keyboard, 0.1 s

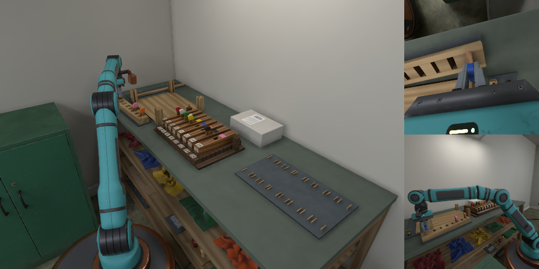R -559 678 1662, 0 100 0, -59 0 80, 12. Base. Camera 1610, 0 51 86, 100 1 0

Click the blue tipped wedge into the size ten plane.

> r18 s1 x12
